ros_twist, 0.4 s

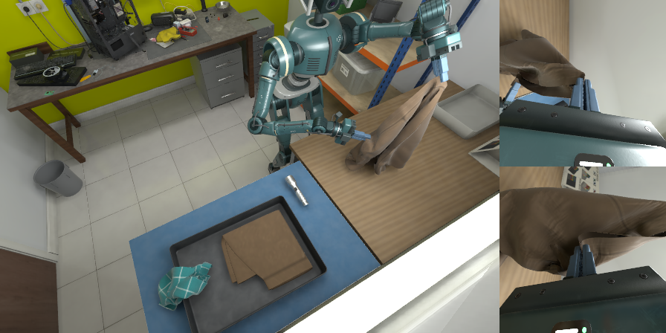R 529 -33 218, 64 75 -14, -1 20 98, 3. L 588 86 512, 72 -1 -69, 69 -14 71, 2. Base. Camera 910 -745 1021, -50 21 -84, 44 90 -4

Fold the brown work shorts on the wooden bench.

right_twist: {linear: {x: 0.012, y: -0.096, z: 0.067}, angular: {x: -0.32, y: 0.00, z: 0.18}}
right_gripper: {position: 0.000}
left_twist: {linear: {x: -0.008, y: 0.037, z: -0.018}, angular: {x: -0.05, y: 0.07, z: 0.04}}
left_gripper: {position: 0.000}
cmd_vel: {linear: {x: 0.000, y: 0.000}, angular: {z: 0.000}}
